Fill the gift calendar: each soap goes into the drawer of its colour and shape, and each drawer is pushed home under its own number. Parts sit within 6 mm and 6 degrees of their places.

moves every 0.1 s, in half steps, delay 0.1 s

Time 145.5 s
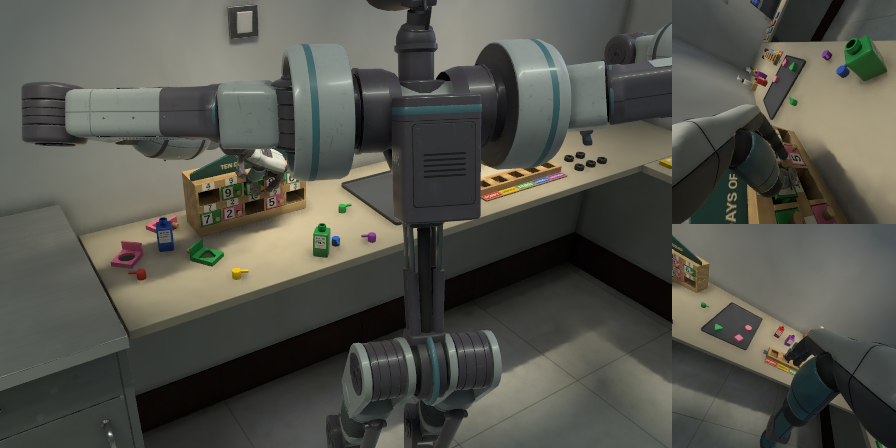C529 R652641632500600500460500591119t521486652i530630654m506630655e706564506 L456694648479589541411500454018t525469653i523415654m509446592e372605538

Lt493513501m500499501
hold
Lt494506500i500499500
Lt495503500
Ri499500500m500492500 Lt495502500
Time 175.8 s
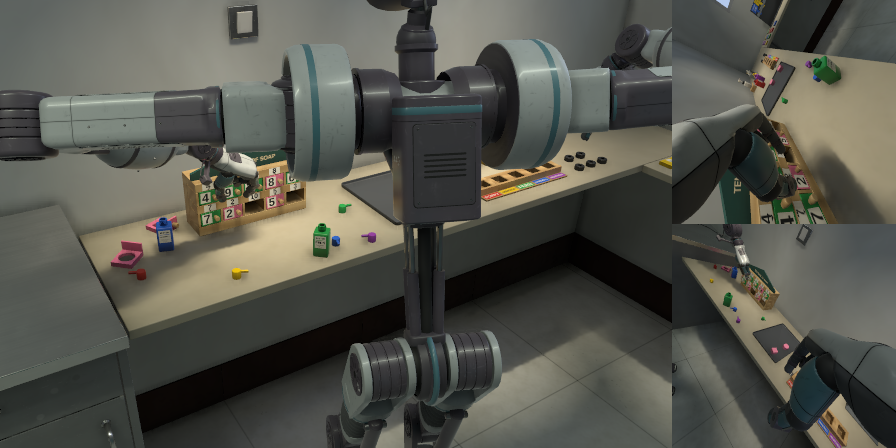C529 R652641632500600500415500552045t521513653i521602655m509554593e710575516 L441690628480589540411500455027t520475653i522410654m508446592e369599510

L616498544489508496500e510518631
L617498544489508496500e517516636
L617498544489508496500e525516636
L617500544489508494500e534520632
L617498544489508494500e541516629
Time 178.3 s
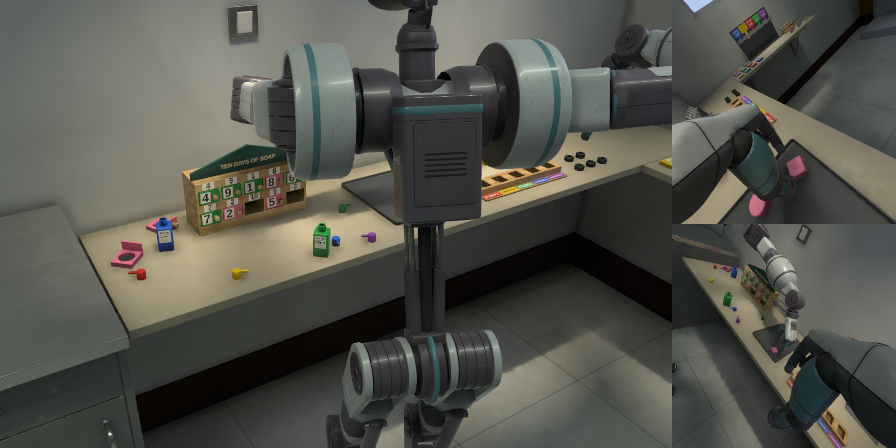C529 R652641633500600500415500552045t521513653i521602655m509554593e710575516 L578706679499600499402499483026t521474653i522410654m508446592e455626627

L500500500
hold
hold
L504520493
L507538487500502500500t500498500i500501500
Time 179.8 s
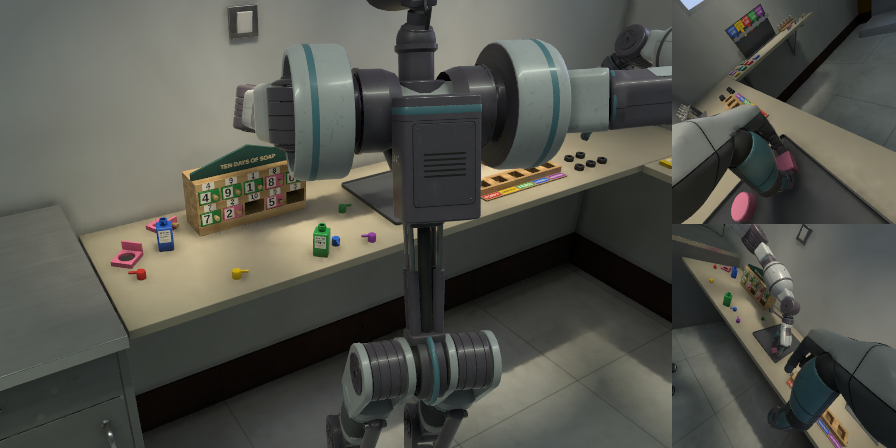C529 R652641632500600500415500552045t521513653i521602655m509554593e710575516 L579716677500600500401500483013t521465653i523417654m508446588e457631626

L500498500m500500496
L500484500
L500464500m500500496
L500434500e486462507
L498414498m500500497e482448509
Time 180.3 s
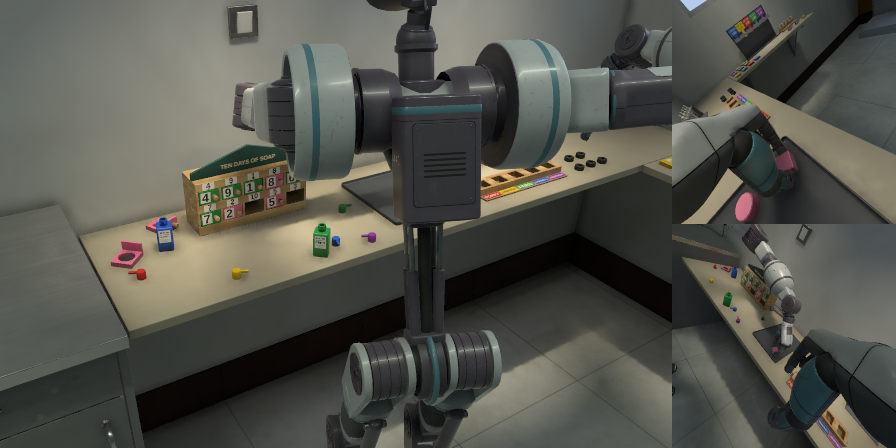C529 R652641633500600500415500552045t521513653i521602655m509554593e710575516 L579712677500600500401500483013t521465653i523417654m509446583e456629626

L485414493500498500500m500499498e471448504
L468434485498496500500e456458495
L437458471498494500500e426470481
L408468459500492500500e403472466
L388484447500490500500e386480450
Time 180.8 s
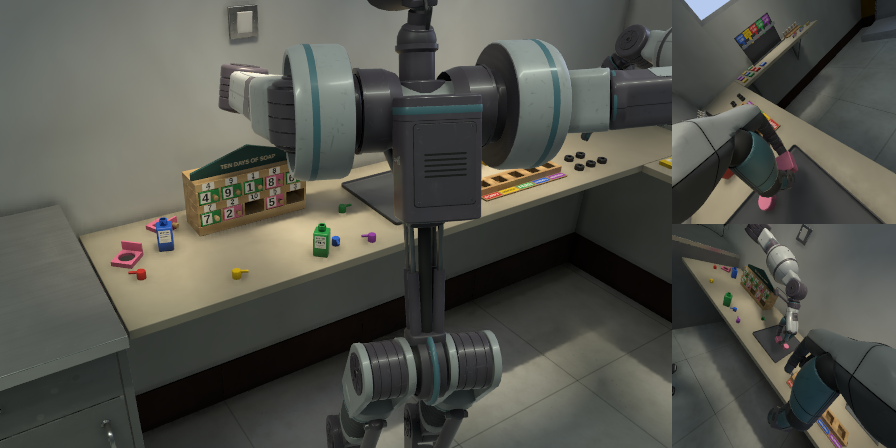C529 R652641632500600500415500552045t521513653i521602655m509554593e710575516 L573694674500600500402500481014t521465653i523417654m509445579e445617626

L381492443498486500500e382482439
L379500441498486500500e384488429
L379502443498486500500e387490422
L381502443498486500500e393490415
L379504443498484502500e398490408
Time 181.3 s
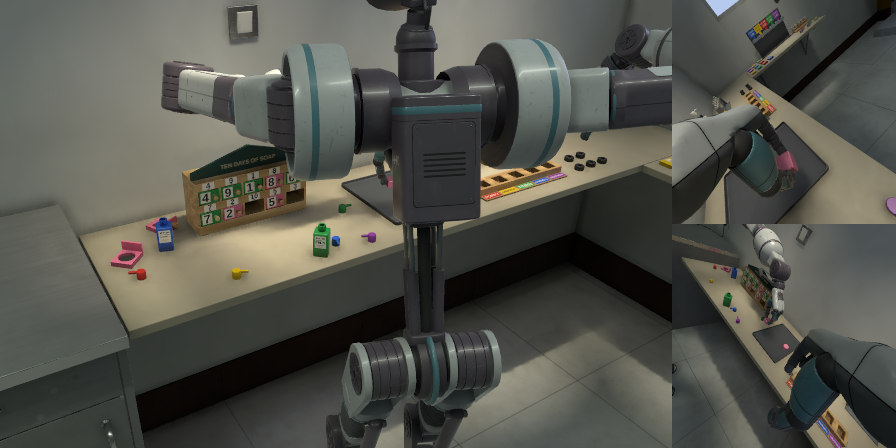C529 R652641632500600500415500552045t521513653i521602655m509554593e710575516 L542691659500600501405501470014t521465653i523417654m509445579e415613609

L379500443498484502500e402488400
L379502443498484502500e408488393
L379502441498486502500e413486388
L381500443498486502500e420482382
L381502443498486500500e428482375
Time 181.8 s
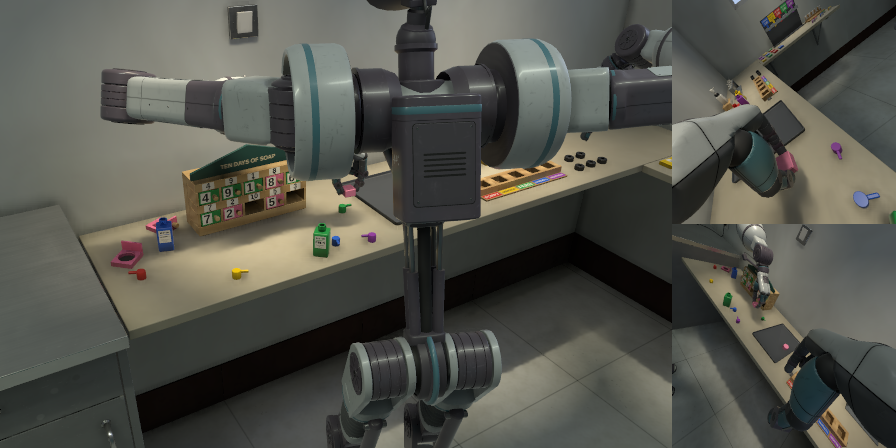C529 R652641632500600500415500552045t521513653i521602655m509554593e710575516 L511691644500600501410501456014t521465653i523418654m509445579e390610582

L381500445500484500500e435480368
L379502443498484502500e444478366
L379500443498486502500
L381498445498486500500
L381502445500484500500
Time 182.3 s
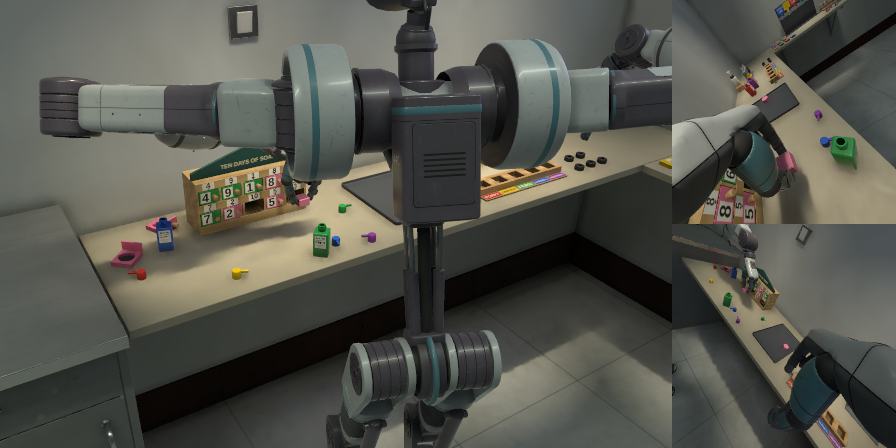C529 R652641632500600500415500552045t521513653i521602655m509554593e710575516 L480691629500600500417501444014t521465653i523418654m509445579e373605546

L381500445500484502500
L381500443498486502500
L381500443498486502500
L381500443500484502500
L381500445500484500500
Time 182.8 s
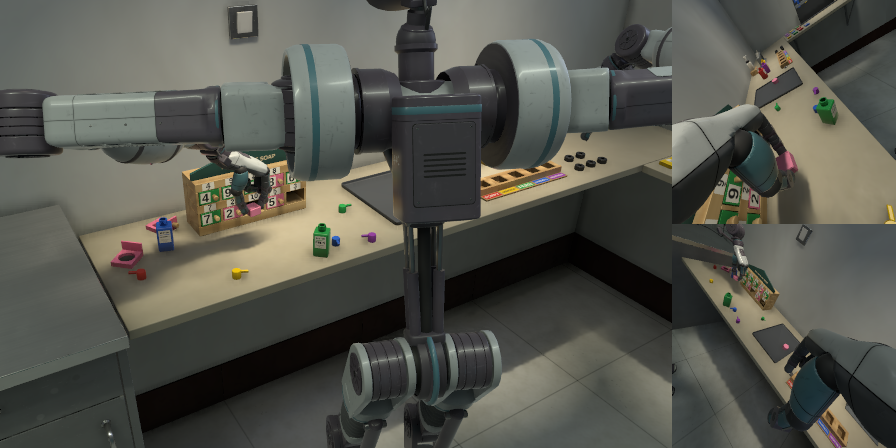C529 R652641632500600500415500552045t521513653i521602655m509554593e710575516 L448692614500600500425500434014t521465653i523418654m509445579e369599509

Re500498500 L382500449498484500500e518480391
L385502462498486502500e518492414
L393500482500488502500e515494448
L400502508500488502500e506496483
L405502534498488500500e496502507
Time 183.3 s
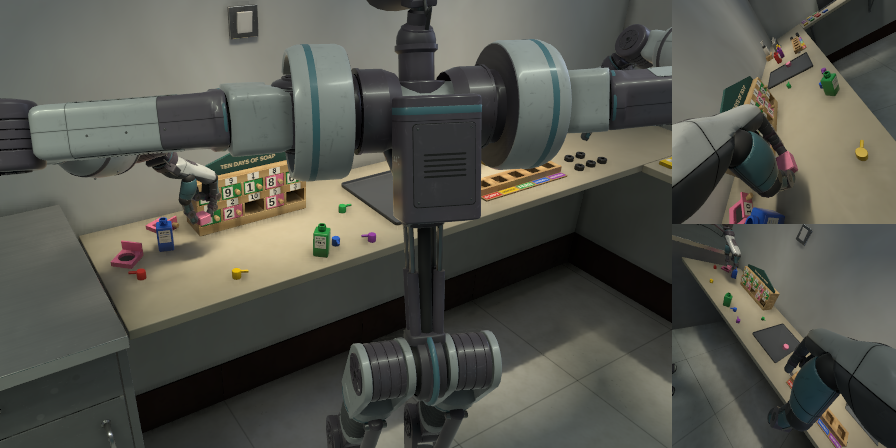C529 R652641632500600500415500552045t521513653i521602655m509554593e710575516 L418691602500600501435501424014t521465653i523418654m509445579e374595484

L412500562498488500500
L420502584500488502500
L427504599500488502500
L431506608500488502500
L438516602500490502500
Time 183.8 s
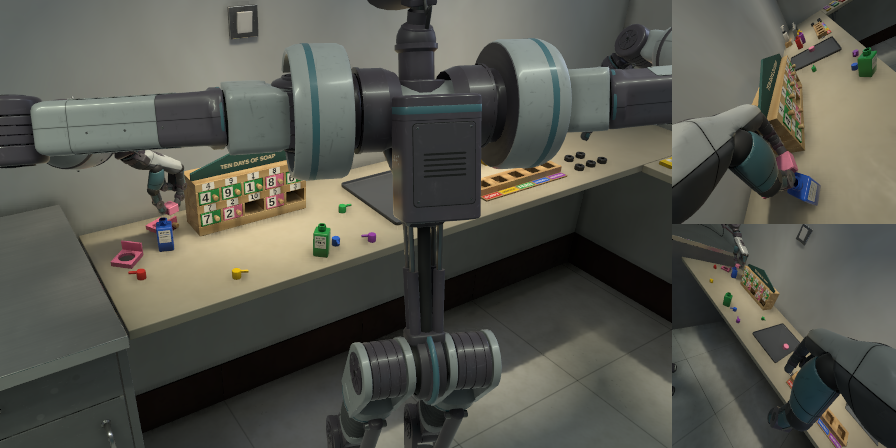C529 R652641632500600500415500552045t521513653i521602655m509554593e710575516 L396692619501600500443500418014t521465653i523418654m509445579e371596495

L450528586502494502500
L468542555502496502500
L485554525
L497556505502498502500
L500546500
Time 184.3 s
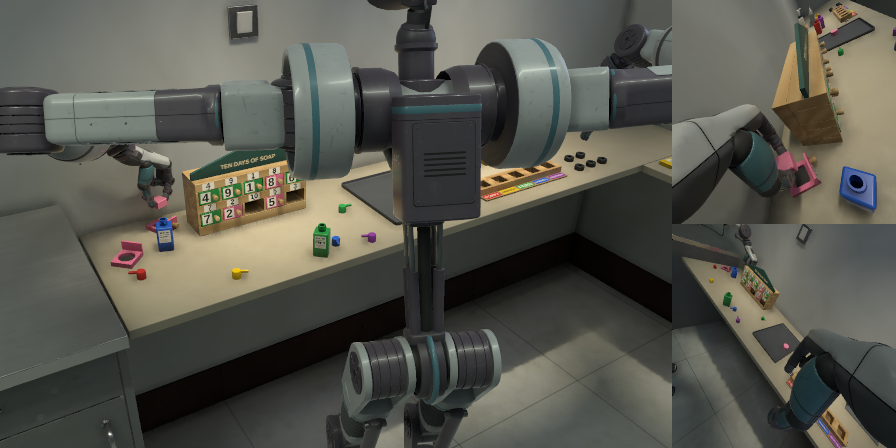C529 R652641633500600500415500552045t521513653i521602655m509554593e710575516 L384700637501600499448500415014t521465653i523418654m509445579e369600515

L500526498
hold
L502500500
hold
hold
